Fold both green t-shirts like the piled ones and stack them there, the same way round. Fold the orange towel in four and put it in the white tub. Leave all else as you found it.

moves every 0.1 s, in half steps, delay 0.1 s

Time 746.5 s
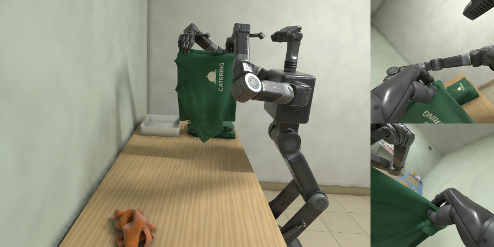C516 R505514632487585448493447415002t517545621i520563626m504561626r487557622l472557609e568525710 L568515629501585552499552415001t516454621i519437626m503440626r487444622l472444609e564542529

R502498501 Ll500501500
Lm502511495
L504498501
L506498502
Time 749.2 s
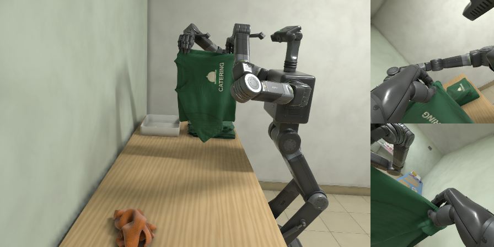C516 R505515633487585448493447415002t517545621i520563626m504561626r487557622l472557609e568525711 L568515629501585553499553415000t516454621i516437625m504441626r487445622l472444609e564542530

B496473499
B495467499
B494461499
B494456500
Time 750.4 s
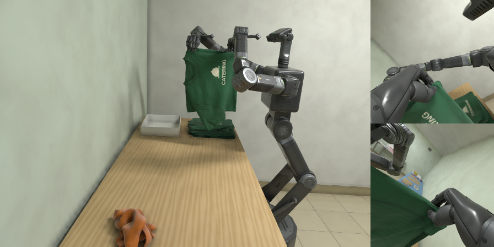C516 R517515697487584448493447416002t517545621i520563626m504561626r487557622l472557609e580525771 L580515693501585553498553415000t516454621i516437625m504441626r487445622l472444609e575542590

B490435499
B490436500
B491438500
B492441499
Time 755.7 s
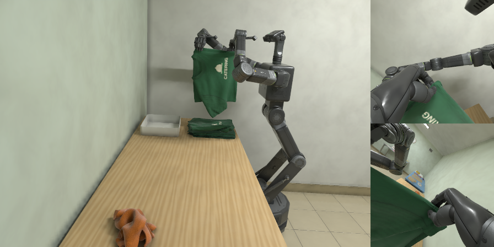C516 R532517775488586450493449414002t517545621i520563626m504561626r487557622l472557609e596526849 L595517771501586551498551414000t516454621i516437625m504441626r487445622l472445609e588541671

R506526544507500498500 L506526544494500500500
R506526532508500501500 L507526534493498502500
R504534495508500501500 L505534498493498502500
R501544454509500499500e493506489 L502544458491500501500
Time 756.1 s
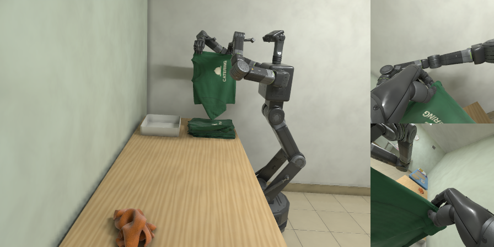C516 R532523785489588455493454412002t517545621i520563626m504561626r487557622l472557609e597529854 L595523781501589546499546411000t516454621i516437625m504441626r487445622l472445609e585539677

R499548436511500500500 L498548438492500499500
R499544436511500500500 L498546440492500499500
R501544443509500499500 L500544447492500499500e522526455
R501544449506502500500 L502544452491500501500
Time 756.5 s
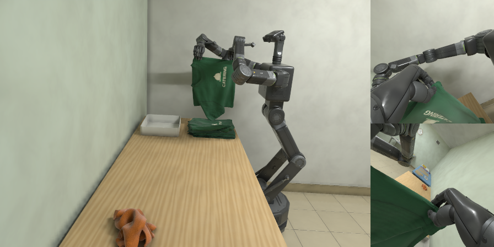C516 R531533775490592461493460408002t517545621i520563626m504561626r487557622l472557609e595530851 L594533771500592540499540408000t516454621i516438625m504441626r487445622l472445609e588546669

R500546451508502501500 L504546453491500501500
R500544451509500499500 L502546452491500501500
R501544448509500499500 L500546451490500499500
R500546447508500501500e488506468 L501544449490502499500
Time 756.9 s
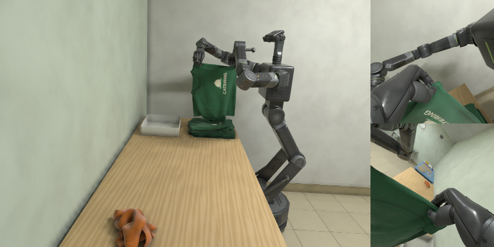C516 R531543764491594467492466406002t517545621i520563626m504561626r487557622l472557609e592532845 L594543760500594535499535406000t516454621i516438625m504441626r487445622l472444609e594552659

R500546447508500501500e490504467 L501546449491502501500
R501544449508500501500 L500546451491500501500
R500550447509500499500 L501550449489500500500
R499554442509500499500 L500552445489500500500
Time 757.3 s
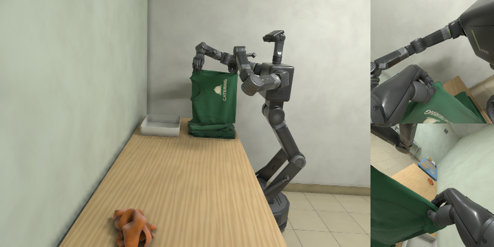C516 R530552754491596472492471405002t517545621i520563626m504561626r487556622l472557609e590534838 L593552751500596530498530404000t516454621i516438625m504441626r487445622l472444609e602558650

R500556441508500501500 L501556443490500499500
R500556439508502501500 L499558442490500499500
R500554441508502501500e491514442 L501556443489500500500
R500556441509500499500e495514435 L501556443489500500500
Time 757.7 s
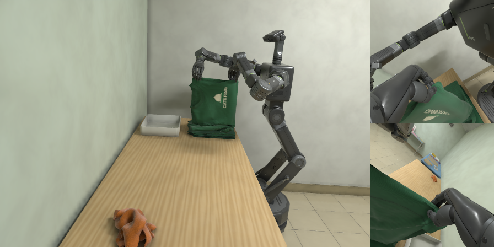C516 R529565740491597479492478403002t517545622i520563626m504561626r487556622l472557609e587537827 L593565737501598522499522402000t516454621i516438625m504441625r487445622l472444609e613563641

R499556442508500501500e495514430 L501556443489500500500
R500552445508500501500 L500552447491500501500
R501530466506500500500 L500532468494500500500
R501510490
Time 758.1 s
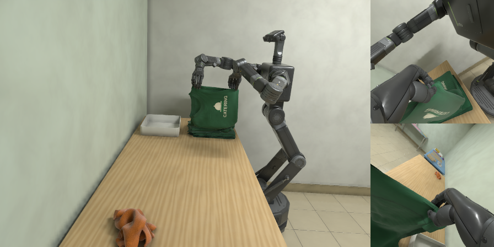C516 R529576729492599485492484402002t517545622i520563626m504561626r487556622l472557609e586541814 L592576725500599516498516401000t516454621i516438625m504441625r487445622l472445609e626564633

L502498505t504472484
Li504523491
hold
hold
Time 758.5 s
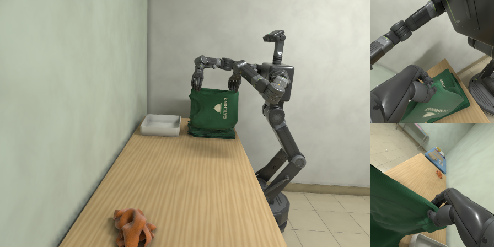C516 R529579726492599487492486401002t517545622i520563626m504561626r487556622l472557609e586541811 L592579723500599514498514401000t517454621i517438625m504441625r487445622l472445609e627564633

R504496499 Lm500512495r500502500
R504494499
Li500524491
Ll500501500
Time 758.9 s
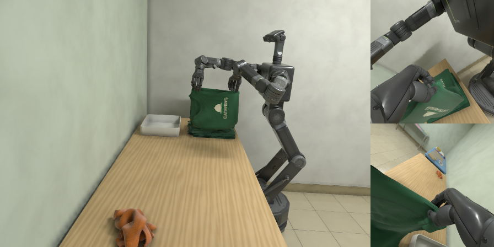C516 R529579726492599487492486401002t517545622i520563626m504561626r487556622l472557609e586541811 L592579722500599514499514401000t519454622i520438626m504442626r487446622l472445609e627564633

Lt501471483i498524490
Lt499469482m501512494r501502499
Li491522491l500501500
Li490521491
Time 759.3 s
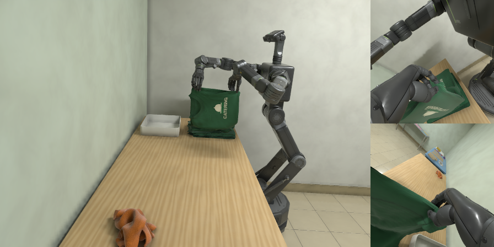C516 R529579726492599487492486401002t517545622i520563626m504561626r487556622l472557609e586541811 L592579723500599514499514401000t521456622i530441626m503442626r487447622l472445609e627564633

hold
Li493522490l500501500
Li498524490
R502502505 L502502505
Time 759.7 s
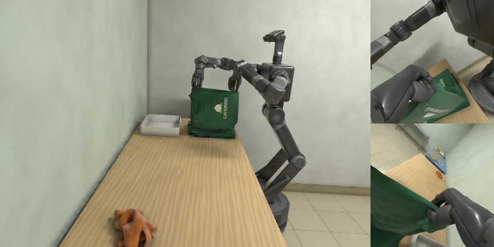C516 R529579726492599487492486401002t517545622i520563626m504561626r487556622l472557609e586541811 L592579723500599514499514401000t517455622i521439626m503443625r488448622l472446610e627564633

R503522516504502501500 L503522516496500501500i492522491r500501500
R503546533506502500500i500477491 L505546534491500501500t505471483i490515493
R504556548506500500500 L506556551e467522520
R503556558504500499500 L506556561496500501500i491516492m502512495e461524527
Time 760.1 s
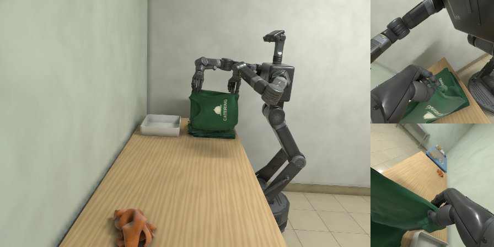C516 R529584728492599489491488401002t517544622i521562626m504561626r487556622l472557609e586543814 L592584725500599511499511401000t514453621i528446625m503443625r488448622l472447609e624566634

R505556563r500498500 L507556564i496519491
R505556563504500499500 L507554564497500501500
R505554563e502522547 L507554564497500501500t511473484m502515493
R506554561e503522546 L507556564497500501500
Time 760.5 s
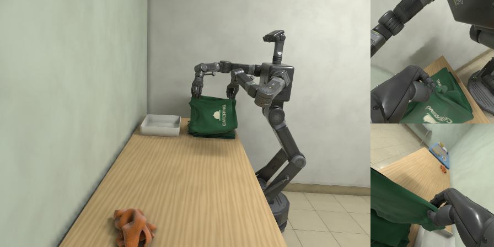C516 R530596741492599492491491401002t518544622i523562626m505561626r487556622l472557609e585549826 L593596738500600509498509400000t507451620i517443625m503440627r488448622l472447609e616572641

R506554561502500501500 L507556564497500501500
R506554561504500499500 L505556563i502521490
R505554563 L505556563497500501500
R504552561 L505554563
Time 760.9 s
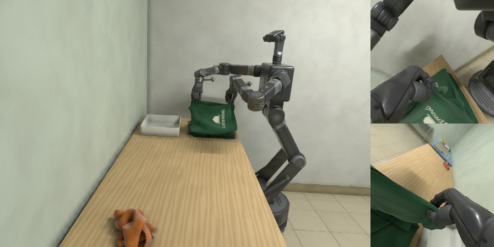C516 R530608754492600494491493401002t518544622i523562626m505561626r487556623l472557609e587554836 L593608751500600507498507400000t508451620i518443625m503440627r488447622l472447609e608581651

R505548559503500499500 L507550564497500501500
R505544559503500497500e512520532 L506546561
R505542559e511520529 L507544560
R503542558501500496500e513524528 L505544559498500499500
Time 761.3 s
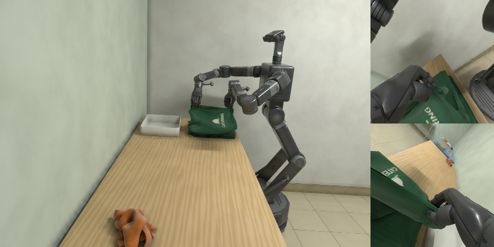C516 R531619766494600496491495400002t518544622i523562626m505560626r487556623l472557609e590559844 L594619763500600505498505400000t509451620i521444625m503440627r488447622l472447609e602589662

R504542556501500496500t502529483e511526523 L505544559
R504542556501500496500e510526520 L505544559
R504540556501500496500e514524522 L507542560499500502500
R504542556501500496500e509526516 L505542557
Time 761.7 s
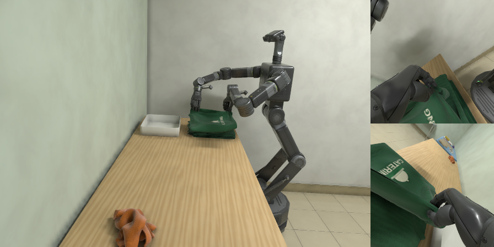C516 R532627777496600496491496400002t518544622i523562626m505560626r487556623l472557609e592565850 L595628774501600504498504400000t509451620i521444625m503440627r488447622l472447609e599596674

R504542556501500496500e510526514 L505542557
R505538553501500496500e512522515 L505540553
R503522533e504512506 L505524534
R502508511 L504508512500500500500
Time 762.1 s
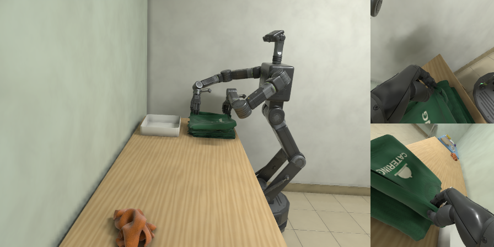C516 R532638790499600497492497400002t518544622i523562626m505560626r487556623l472557609e595570854 L595638787500600503498503400000t509451620i521444625m503440627r488447622l472447609e598601685

hold
hold
hold
hold
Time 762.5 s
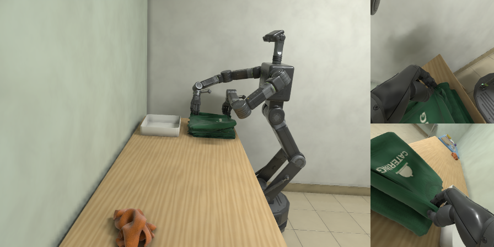C516 R532639792499600497491497400002t518544622i523562626m505560626r487556623l472557609e596570855 L596639789500600503498503400000t509451620i521444625m503440627r488447622l472447609e598602687

hold
L501498498
hold
hold
L501498498
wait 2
R503496499501500498500
hold
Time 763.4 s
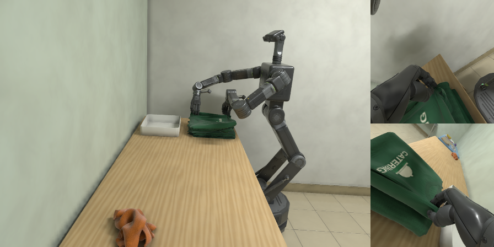C516 R532639792499600497491497400002t518544622i523562626m505560626r487556623l472557609e596570855 L595639789500600503498503400000t509451620i521444625m503440627r488447622l472447609e598602686

hold
R502498501
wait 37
Rt502527485i497479491m500489495 Lt510474485i499519491
R502498501t501523489i498481493m500490496 L504498501t509485493i499513495m501511495r500499500l500498500
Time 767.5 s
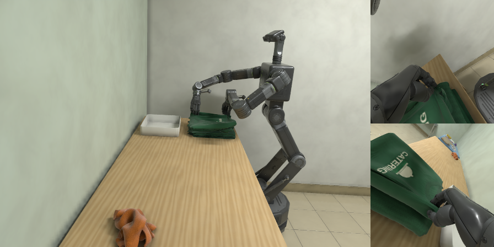C516 R532639792500600497491497400002t518544622i523562626m505560626r487556623l472557609e595570854 L595639789500600503498503400000t509451620i521444625m503440627r488447622l472447609e598602686

R501498503t500516493i499485495m500493497r501500499l500501500 L503500503t507504501i500502498m501504497r500494500l501494500
R501500504t499501500i500493498m500497499r501503499l500504501 L503500503t507513504i501499500m501502498l500495500
Rt497488502i499501500m500503500r501507499l500508500 L501500503t507520504i500492500m501497498r500492499l500494500
R501498503t497489502i499499500m500500499r500505499l501506500 L501498503t507515504i500496501m500500499r500497499l500496500
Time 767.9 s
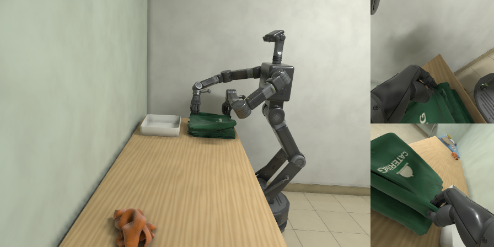C516 R532639792500600497492497400003t518543622i522562626m504560626r487556622l472557609e596570855 L595639789500600503498503400000t509453621i521444625m503440627r488444622l473443609e598602687

Rt497484501i500505499m500506499r500508500l500508500 L501498503t502512501i500492500m500494500r500493500l500491500
R503498503t498492501i500501500m500501500r500502500l500502500 L501498503t500502500i500498500m500498500r500497500l500495500
Rt500493500i500506500m500506500r500506500l500506500 Lt498505499i500493500m500492500r500492500l500492500
R504496501t501499500i500502500m500502500r500502500l500503500 L504496501t499500500i500499500m500498500r500498500l500497500
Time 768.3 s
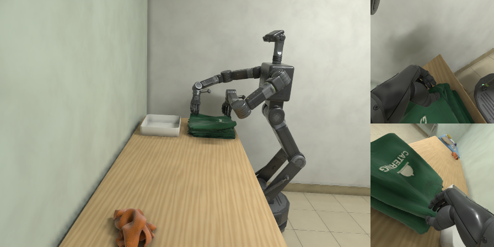C516 R532639793500600497491497400022t514527625i521564625m504564625r488565621l472566609e596570855 L595639790500600503498503400021t516472625i521436625m504437625r488436622l472435610e598602688

R502476501t501495500i500507500m500508500r500508500l500508500 L504478501t499506500i500494500m500493500r500493500l500493500
R502456501t501500500i500502500m500502500r500502500l500502500 L502456501t500502500i500498500m500498500r500498500l500497500
R502444501t500495500i500506500m500506500r500506500l500506500 L500446500t500507500i500493500m500493500r500493500l500493500
R503442499t500499500i500501500m500501500r500501500l500501500 L501444498t500501500i500498500m500499500r500499500l500498500
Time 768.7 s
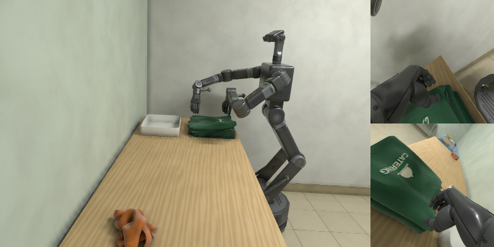C516 R532635794500600497491497400031t515524625i521569626m504570625r488570621l472572609e596568856 L595635790500600503498503400030t515476624i521431625m504431625r488431622l472429610e597601688

R501438492t500493500i500507500m500507500r500507500l500507500e498464506 L503438492t500506500i500494500m500494500r500494500l500494500
R500434483t500498500i500501500m500501500r500501500l500501500 L502434484t500502500i500498500m500498500r500498500l500498500
R501430479t500493500i500506500m500506500r500506500l500506500 L501430479t500507500i500494500m500493500r500493500l500494500
R502430477t500499500i500501500m500501500r500501500l500501500 L501430479t500502500i500499500m500499500r500498500l500499500
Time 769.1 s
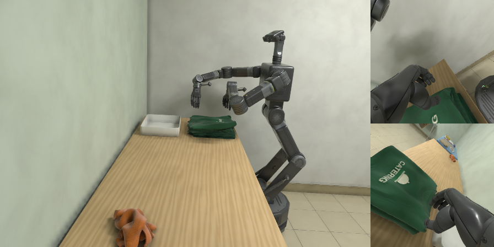C516 R532623792500600497491497400040t515520625i521574626m504574625r488575622l472577609e596561858 L595623789500600503498503400039t515480624i521426625m504426625r487426622l472423610e593596689

R501432479t500495500i500505500m500505500r500505500l500505500 L501432479t500505500i500495500m500495500r500495500l500495500
R502436482e494464492 L500436481
R502458488 L502460488m500497500
R502482494 L504484495
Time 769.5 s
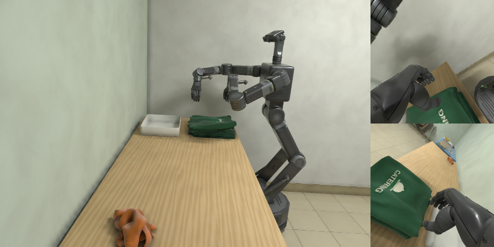C516 R532609788500600497491497400047t515516625i521578626m504578625r488579622l472581609e595554857 L595609785500600503498503400048t515484624i521422625m504421625r487421622l472419610e589588687

hold
L500498500
hold
hold
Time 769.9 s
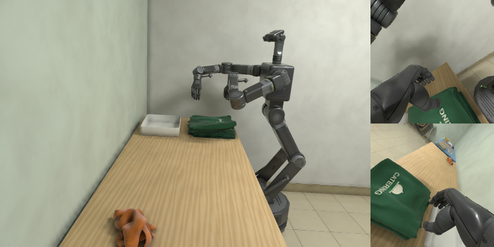C516 R532607788500600497491497400049t515515625i521579626m504579625r488580622l472582609e594553856 L595607784500600503498503400050t515486624i521421625m504420625r487420622l472418610e589587687

R503504503504506499500t500498500i500502500m500502500r500502500l500502500 L495500490497492501500
R502510505508512496500 L486502480497486501500
R502512507510514495500t500496500i500504500m500504500r500504500l501504500 L481504474498484499500
R502512505510514495500 L481504474498484499500
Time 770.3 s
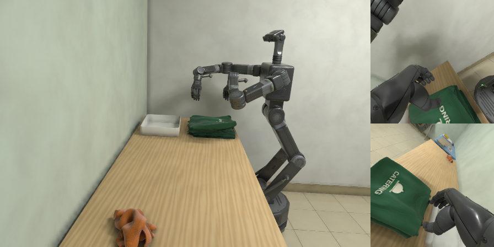C516 R532608789501600500487500401052t515513625i521580626m504581625r488581622l472583609e595553857 L593607783500600502503502400050t515486624i521421625m504420625r487420622l472418610e589587685

R502512507510516495500 L481502474498482499500
R502510507510516495500 L483502477498482499500
R500510506510516497500 L483502477498484499500
R500510506510516497500 L483502475498484499500
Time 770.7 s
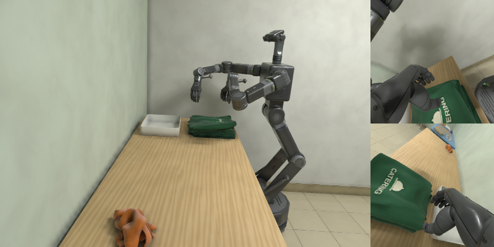C516 R532611791506600507477508403057t515511625i521583626m504583625r488584622l473586609e594551856 L589608778501600501516500401050t515486624i521421625m504420625r487420622l472418610e591587680

R501510509510516497500 L483502475498484499500
R500508506509516499500 L483502475498482499500
R500508506507516498500 L483500475497482501500
R500508506507518498500 L482500473497482501500
